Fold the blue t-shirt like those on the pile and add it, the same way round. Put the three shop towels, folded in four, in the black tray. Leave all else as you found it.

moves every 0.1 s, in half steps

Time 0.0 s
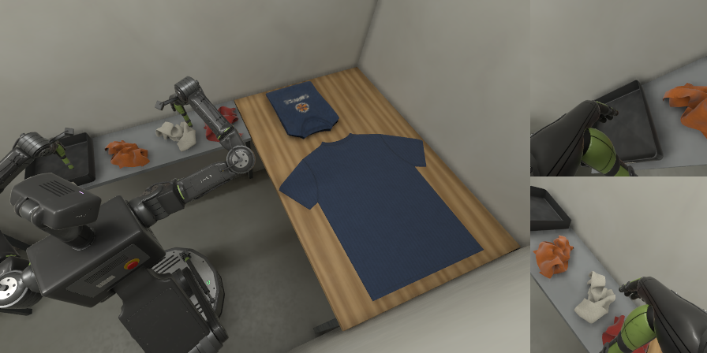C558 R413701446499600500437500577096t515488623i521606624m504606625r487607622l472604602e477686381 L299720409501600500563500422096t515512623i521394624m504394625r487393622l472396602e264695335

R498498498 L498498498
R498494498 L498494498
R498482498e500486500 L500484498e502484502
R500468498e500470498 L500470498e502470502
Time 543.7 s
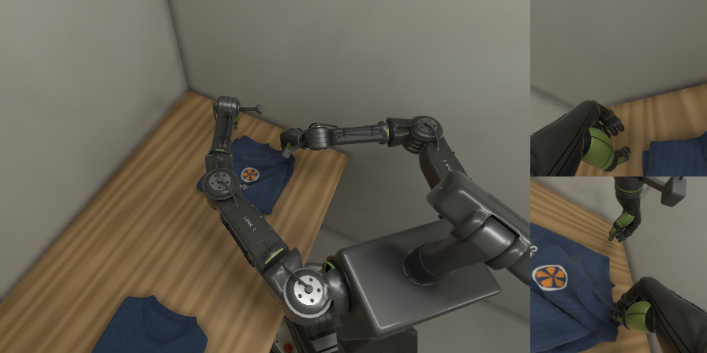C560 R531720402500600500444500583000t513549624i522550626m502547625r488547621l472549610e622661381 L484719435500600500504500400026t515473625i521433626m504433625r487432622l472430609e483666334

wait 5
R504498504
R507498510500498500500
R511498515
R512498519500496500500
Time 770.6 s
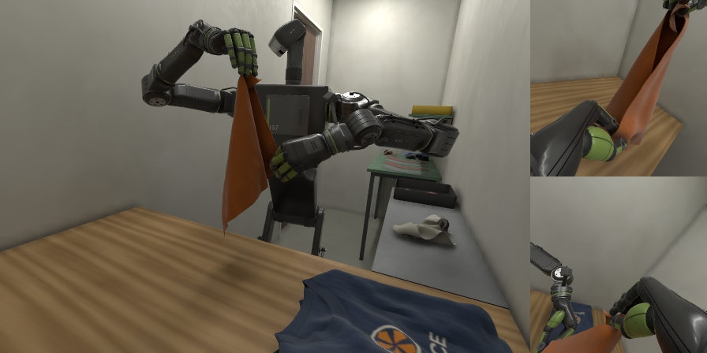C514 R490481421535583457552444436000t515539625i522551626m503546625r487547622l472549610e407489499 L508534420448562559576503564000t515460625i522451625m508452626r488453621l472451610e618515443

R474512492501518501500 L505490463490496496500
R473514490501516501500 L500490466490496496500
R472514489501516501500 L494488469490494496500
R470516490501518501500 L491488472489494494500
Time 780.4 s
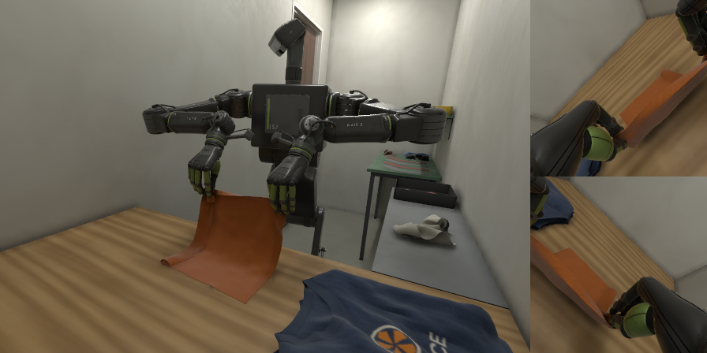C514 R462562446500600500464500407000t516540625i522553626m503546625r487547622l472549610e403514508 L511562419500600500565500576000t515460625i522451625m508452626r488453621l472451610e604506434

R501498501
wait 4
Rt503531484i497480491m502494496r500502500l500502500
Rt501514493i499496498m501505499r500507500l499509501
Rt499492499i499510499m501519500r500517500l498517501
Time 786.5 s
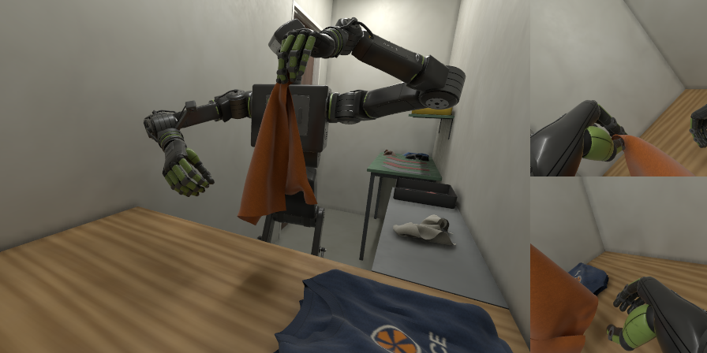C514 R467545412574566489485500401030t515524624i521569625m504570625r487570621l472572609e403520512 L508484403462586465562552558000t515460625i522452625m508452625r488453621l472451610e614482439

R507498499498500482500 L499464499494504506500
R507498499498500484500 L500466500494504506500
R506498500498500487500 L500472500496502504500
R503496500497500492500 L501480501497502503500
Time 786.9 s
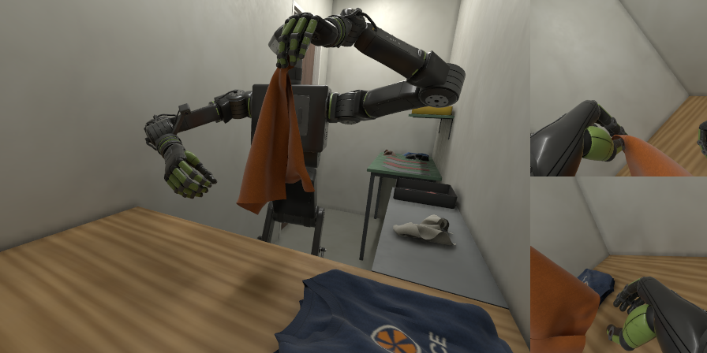C514 R468544411583555488485501401030t515524624i521569625m504570625r487570621l472572609e404523513 L508477402458583462562556555000t515461625i522452625m508452625r488453621l472451610e614481440

R501498501497500494500 L501488501
L501494501499500501500
hold
hold
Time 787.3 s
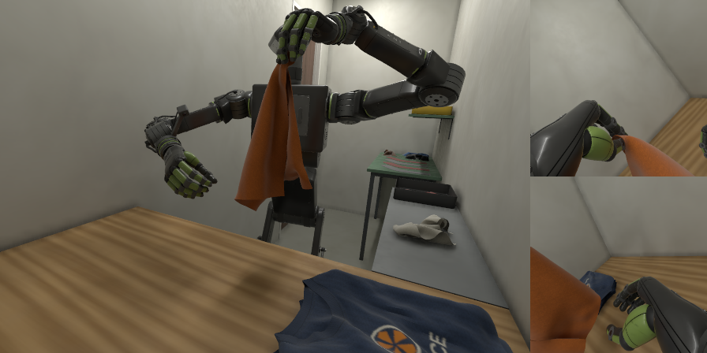C514 R469544411584552488485500401030t515524624i521569625m504570625r487570621l472572609e404524513 L508475401457582462561557554000t515461625i522452625m508452625r488453621l472451610e614481440

R501498501
hold
hold
hold
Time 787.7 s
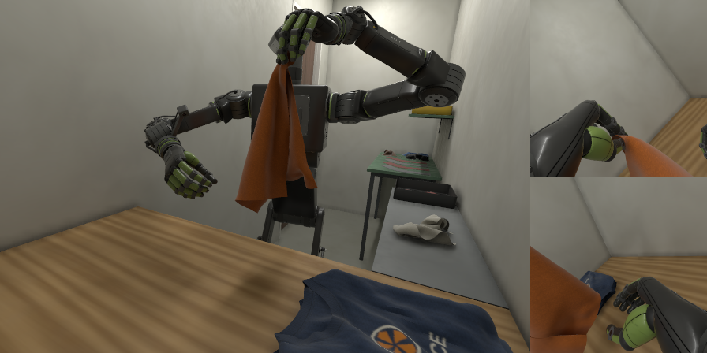C514 R469544411584552488485500401030t515524624i521569625m504570625r487570621l472572609e404524513 L508475401457582462561557554000t515461625i522452625m508452625r488453621l472451610e614481440

hold
hold
hold
hold
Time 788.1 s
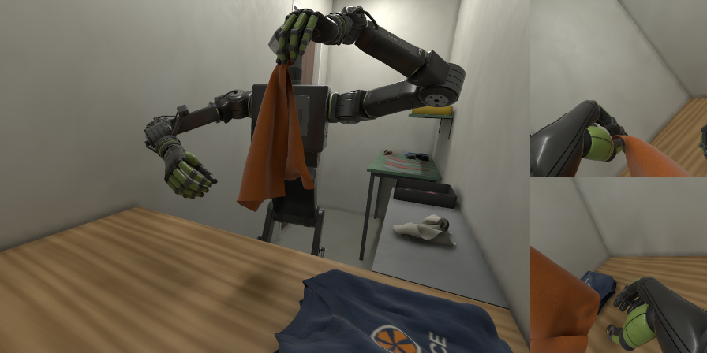C514 R469544411584552488485500401030t515524624i521569625m504570625r487570621l472572609e404524513 L508475401457582462561557554000t515461625i522452625m508452625r488453621l472451610e614481440

hold
hold
hold
hold
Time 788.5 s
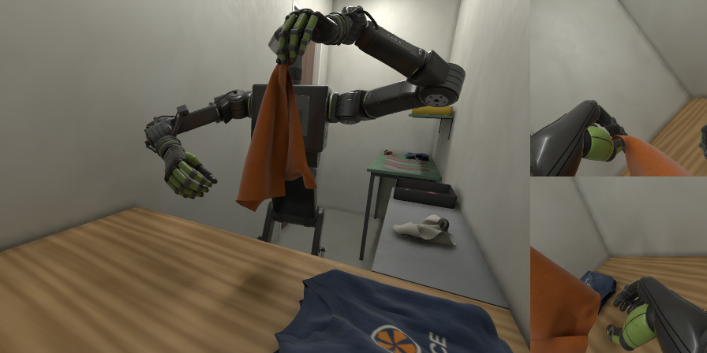C514 R469544411584552488485500401030t515524624i521569625m504570625r487570621l472572609e404524513 L508475401457582462561557554000t515461625i522452625m508452625r488453621l472451610e614481440

hold
hold
hold
hold
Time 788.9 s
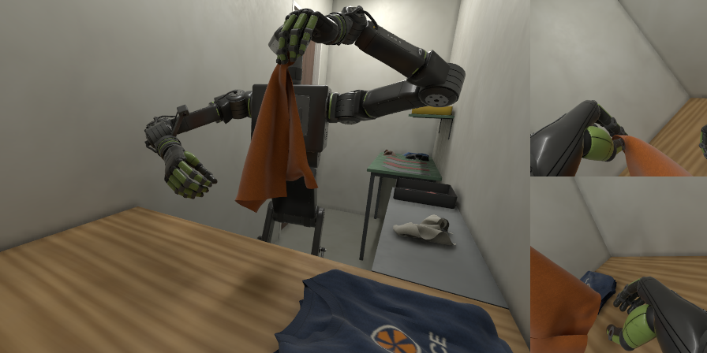C514 R469544411584552488485500401030t515524624i521569625m504570625r487570621l472572609e404524513 L508475401457582462561557554000t515461625i522452625m508452625r488453621l472451610e614481440

hold
hold
hold
hold
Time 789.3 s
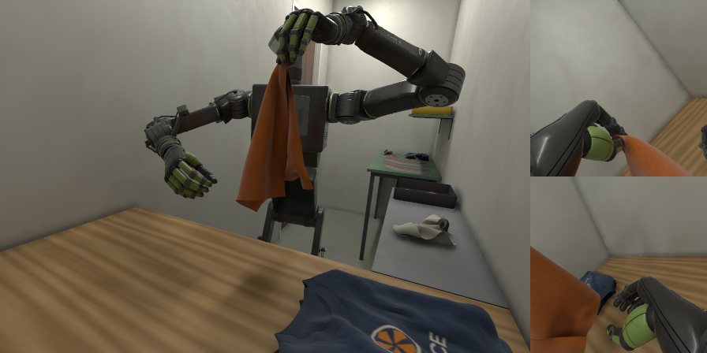C514 R469544411584552488485500401030t515524624i521569625m504570625r487570621l472572609e404524513 L508475401457582462561557554000t515461625i522452625m508452625r488453621l472451610e614481440

hold
hold
L501500504499504499500
L503500506499508499500
L503500506500512497500
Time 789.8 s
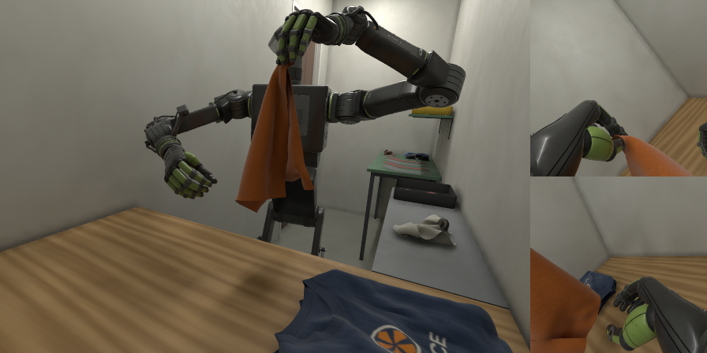C514 R469544411584552488485500401030t515524624i521569625m504570625r487570621l472572609e404524513 L508476402457582462563557553000t515461625i522452625m508452625r488453621l472451610e614481440

L503500506499514496500
L503502506499516496500
L503502508499518496500e506502503
L503502508497520494500e507498504
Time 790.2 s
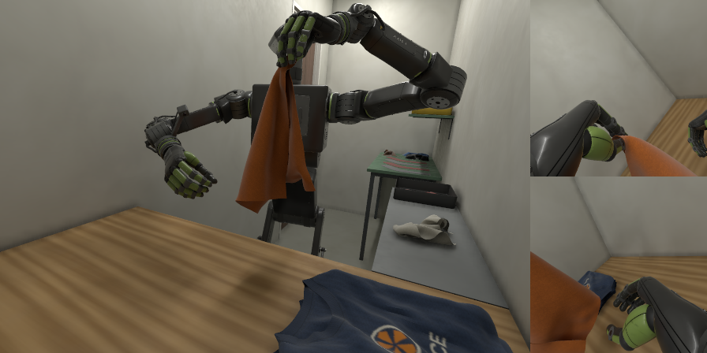C514 R469544411584552488485500401030t515524624i521569625m504570625r487570621l472572609e404524513 L508477403455583468571555544000t515461625i522452625m508452626r488453621l472451610e616482440

L503502508497520494500e504504501
L503502508497520494500
L503502508499520496500
L501502507499520496500
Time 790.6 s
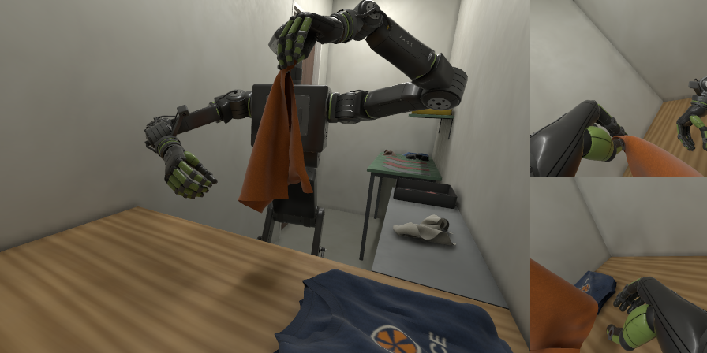C514 R469544411584552488485500401030t515524624i521569625m504570625r487570621l472572609e404524513 L508477405454585473579553532000t515461625i522452625m508451626r488453621l472451610e616483440

L501504507497520494500
L503502508497520494500
L503502508499518496500
L503502508499518496500
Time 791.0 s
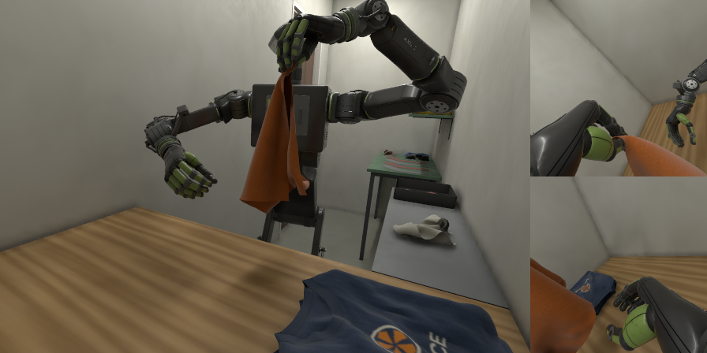C514 R469544411584552488485500401030t515524624i521569625m504570625r487570621l472572609e404524513 L509478406454586478584550519000t514461625i522452625m508451626r488453621l472451610e615485439

L501502507497520494500m497512494
L501502507497520494500
L501502507497520494500
L501502510497520494500
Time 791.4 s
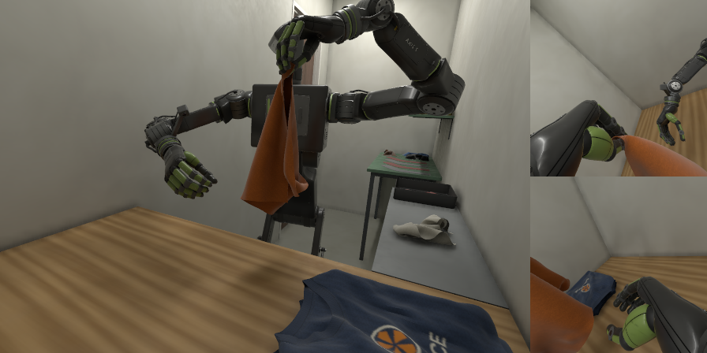C514 R469544411584552488485500401030t515524624i521569625m504570625r487570621l472572609e404524513 L509479407454587483588547505000t514460625i522452625m506451626r488453621l472451610e613486438

L501502510499518496500
L501504507499518496500
L501504507497520494500
L503502508496520496500
